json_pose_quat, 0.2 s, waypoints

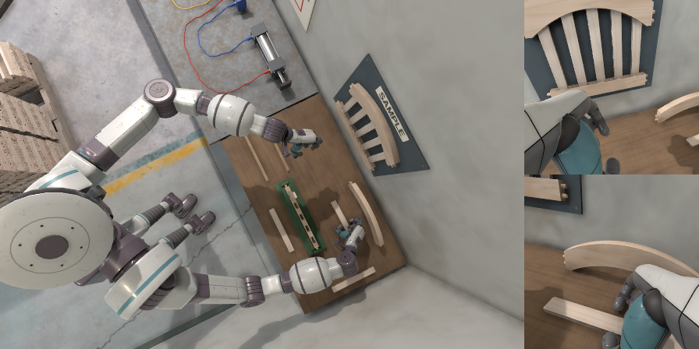R 683 -684 5, 14 40 -90, 95 -33 1, 23, tips 24 28 133, 25 89 135, 8 54 93. L 776 -290 201, -16 -42 -89, -94 35 0, 24, tips 24 -28 133, 25 -89 135, 9 -55 93. Base. Camera 514 -264 1407, 4 4 -100, 68 -73 0
{"right": {"position": [0.683, -0.684, 0.005], "rotation": [0.125, -0.795, -0.567, -0.179], "gripper": 0.023, "thumb": [0.024, 0.028, 0.133], "index": [0.025, 0.089, 0.135], "middle": [0.008, 0.054, 0.093]}, "left": {"position": [0.776, -0.290, 0.201], "rotation": [0.189, 0.553, -0.801, 0.130], "gripper": 0.024, "thumb": [0.024, -0.028, 0.133], "index": [0.025, -0.089, 0.135], "middle": [0.009, -0.055, 0.093]}, "base": [0.000, 0.000, 0.000]}

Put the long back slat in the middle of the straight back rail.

{"right": {"position": [0.684, -0.685, 0.004], "gripper": 0.016, "thumb": [0.024, 0.033, 0.133], "index": [0.025, 0.084, 0.135], "middle": [0.008, 0.054, 0.094]}, "left": {"position": [0.776, -0.290, 0.200], "index": [0.024, -0.089, 0.135]}}
